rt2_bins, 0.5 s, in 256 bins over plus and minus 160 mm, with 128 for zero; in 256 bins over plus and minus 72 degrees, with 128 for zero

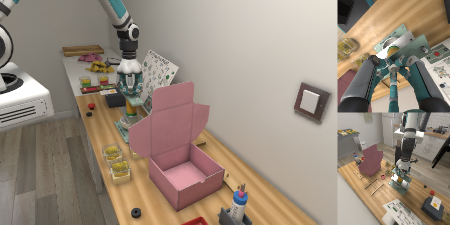R 559 125 203, -1 0 -100, 95 -30 -1, 22, tips 0 -18 145, 17 -6 145, 11 16 145, -11 15 146, -17 -5 146. Base. Camera 1 -688 606, 62 63 -46, 72 -69 3

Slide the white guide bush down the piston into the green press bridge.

0 128 129 128 132 131 129 245 128 133 124 123 130 124 124 123 123 131 124 123 134 130 123 128 128 128
